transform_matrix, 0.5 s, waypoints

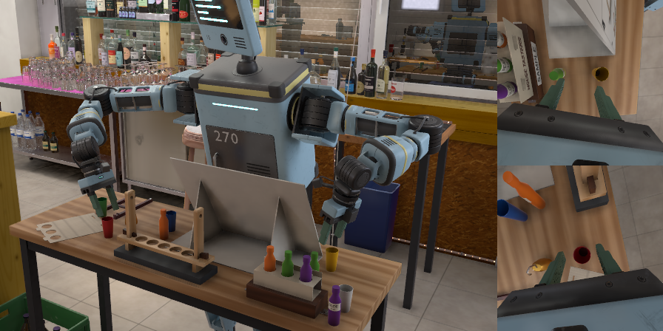R 421 -302 97, 1 39 -92, 100 -3 0, 58. L 309 422 138, -8 -27 -96, -96 28 0, 58. Base. Camera 1643 918 791, -83 -47 -31, -50 87 1
right matrix: 0.028 1.000 0.011 0.421 0.920 -0.030 0.392 -0.302 0.392 -0.001 -0.920 0.097; gripper: 0.058
left matrix: -0.273 -0.959 -0.078 0.309 -0.922 0.283 -0.265 0.422 0.276 0.000 -0.961 0.138; gripper: 0.058
base: 0.000 0.000 0.000

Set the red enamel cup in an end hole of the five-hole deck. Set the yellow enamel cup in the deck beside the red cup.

right matrix: 0.026 1.000 0.010 0.421 0.919 -0.028 0.392 -0.302 0.392 -0.001 -0.920 0.097
left matrix: -0.274 -0.958 -0.083 0.245 -0.921 0.286 -0.265 0.406 0.277 0.003 -0.961 0.097
